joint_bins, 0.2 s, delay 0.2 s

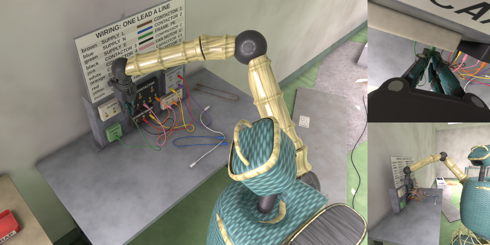R joints 140 8 45 87 -37 -67 43, 771 58 221, 7 1 -100, 9 -100 -1, 10. Torso joints 458. Base. Camera -189 483 1193, 55 -42 -72, -61 -79 0

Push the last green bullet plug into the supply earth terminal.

128 128 128 128 128 128 128 58 128 128 128 128
